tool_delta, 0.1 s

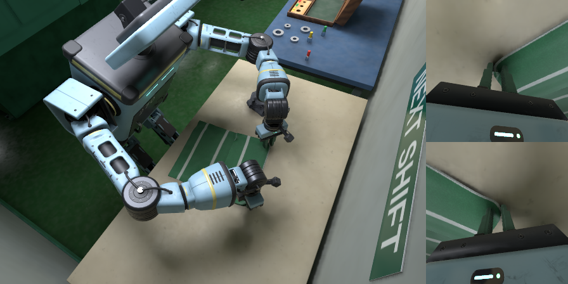R 81 893 353, 1 100 1, 37 1 -93, 19. L 182 893 597, 0 100 -1, -93 -1 -37, 19. Base. Camera 1730, -4 82 57, 100 5 0

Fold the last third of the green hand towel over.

R499494504499499500481 L500506505501499500481 B500500500
